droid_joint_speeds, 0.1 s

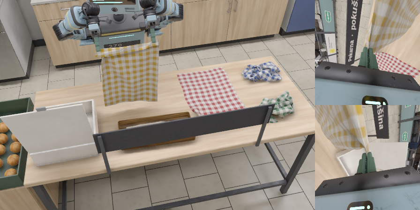R joints 153 21 -73 67 78 -99 -45, 622 -147 489, 65 1 -76, 76 0 65, 2. L joints 158 21 -81 66 85 -96 -46, 621 150 495, 65 -1 -76, -76 1 -65, 2. Torso joints 365. Base. Camera 1962 -65 1386, -69 11 -71, 19 98 -3

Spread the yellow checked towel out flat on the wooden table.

[0.00, -0.18, -0.23, -0.51, 0.03, 0.29, -0.27, 1.00, -0.10, -0.28, -0.06, -0.63, -0.10, 0.15, -0.34, 1.00, -0.001, 0.000, 0.000, 0.00]
